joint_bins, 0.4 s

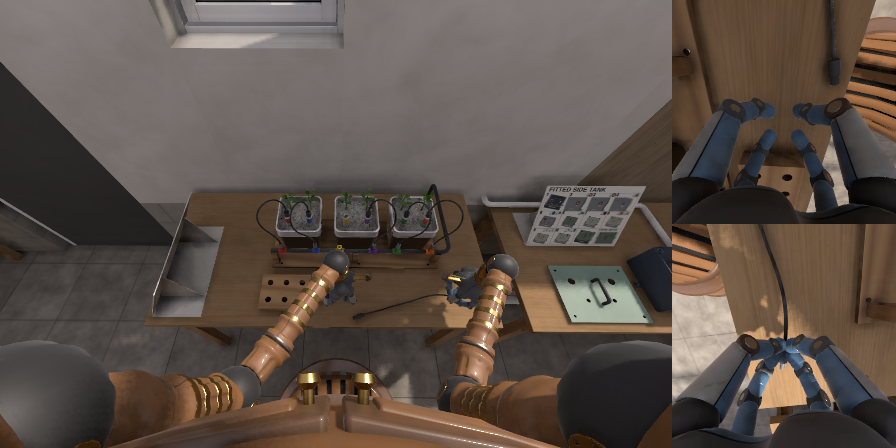R joints -23 -2 56 88 11 -91 20, 449 -447 67, 2 17 -98, 61 -79 -12, 5, tips 0 -9 177, 11 4 178, 2 16 175, -14 -4 174. L joints -27 0 -6 84 2 -83 81, 464 -13 52, 0 -4 -100, -66 -75 3, 41, tips 0 31 179, 30 0 179, 0 -30 179, -31 -1 179. Torso joints 617. Base. Head 0 57. Camera 104 -2 1116, 54 0 -84, 0 -100 0

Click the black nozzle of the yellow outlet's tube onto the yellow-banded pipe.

128 128 128 128 128 128 128 0 128 128 128 128 128 128 128 128 128 128 128 128 119 127 119 127 127 131 162 54 128 128 128 128 128 128 128 128 128 128 128 128 128 128 128 128 128 128
